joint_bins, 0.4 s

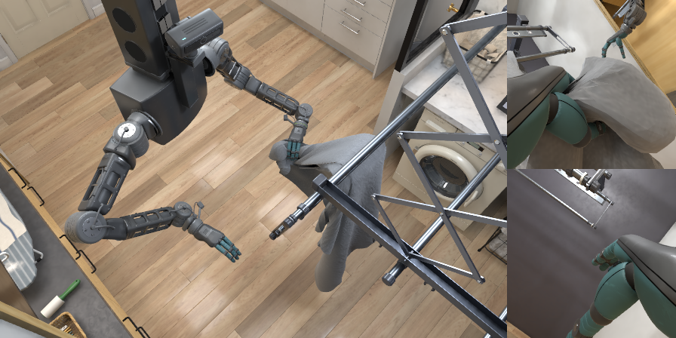R joints 89 80 -141 134 -39 -67 121, 447 -323 1289, 61 -6 -79, 79 -6 61, 96, tips 15 -12 123, 21 106 124, 4 107 126, -13 107 121. L joints -8 27 2 81 -66 78 76, 407 235 1153, 20 -70 -69, -19 66 -72, 9, tips 21 -36 123, 20 -63 122, 3 -57 129, -13 -59 122. Torso joints 747. Base. Camera 870 -729 2785, -30 43 -85, 85 52 -4

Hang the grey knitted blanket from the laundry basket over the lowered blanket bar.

128 128 128 128 128 128 128 255 128 128 128 128 128 128 128 128 128 128 128 128 146 111 120 97 112 100 116 0 128 128 128 128 128 128 128 128 128 128 128 128 128 128 128 128
